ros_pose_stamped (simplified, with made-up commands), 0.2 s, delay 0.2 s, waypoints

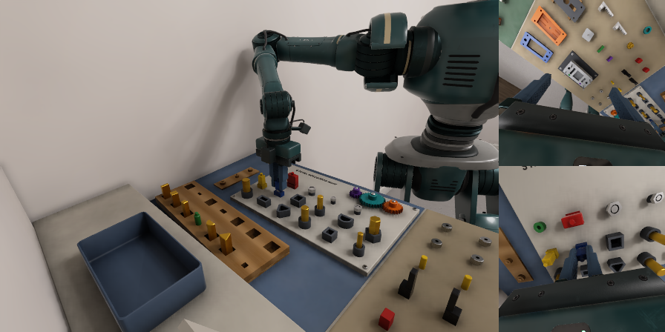R 233 -442 48, 0 0 -100, 49 87 0, 17. L 523 99 271, 0 0 -100, 0 -100 0, 110. Base. Camera 853 -295 420, -84 -31 -44, -30 95 -8
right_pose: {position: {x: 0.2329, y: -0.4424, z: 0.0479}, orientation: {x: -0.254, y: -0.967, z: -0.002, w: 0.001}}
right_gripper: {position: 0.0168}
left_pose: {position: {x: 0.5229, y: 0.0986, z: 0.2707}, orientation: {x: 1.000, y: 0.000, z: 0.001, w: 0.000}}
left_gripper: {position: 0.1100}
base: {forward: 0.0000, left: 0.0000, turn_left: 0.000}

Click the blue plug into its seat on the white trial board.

right_pose: {position: {x: 0.2329, y: -0.4426, z: 0.0363}, orientation: {x: -0.254, y: -0.967, z: -0.001, w: -0.003}}
right_gripper: {position: 0.0088}
left_pose: {position: {x: 0.5233, y: 0.0980, z: 0.2707}, orientation: {x: 1.000, y: 0.000, z: 0.000, w: 0.000}}
base: {forward: 0.0002, left: -0.0002, turn_left: 0.000}
